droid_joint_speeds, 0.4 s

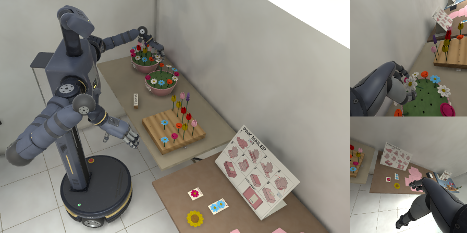R joints 93 107 -50 120 -79 91 -163, 329 -460 496, 0 0 -100, 100 0 0, 96, tips 15 -12 123, 21 106 124, 4 106 125, -13 107 122, -28 104 102. L joints -17 55 37 97 87 -69 -27, 438 521 232, 13 -19 -97, -96 23 -18, 27, tips 15 -18 124, 15 -74 125, 6 -45 63, -10 -43 56, -22 -42 51. Torso joints 819. Base. Camera 486 -1147 1321, 4 71 -70, 100 0 7

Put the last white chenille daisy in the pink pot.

[0.00, 0.00, 0.00, 0.00, 0.00, 0.00, 0.00, 0.00, 0.000, 0.000, 0.000, 0.000, 0.000, 0.000, 0.000, 0.000, 0.000, 0.000, 0.000, 0.000, 0.000, 0.000, 0.000, 0.17, 0.10, 0.12, -0.95, 0.39, -0.35, -0.99, 0.88, 0.000, 0.000, 0.000, 0.000, 0.000, 0.000, 0.000, 0.000, 0.000, 0.000, 0.000, 0.000, 0.000, 0.000, 0.000, 0.000, 0.000, 0.000, 0.000]
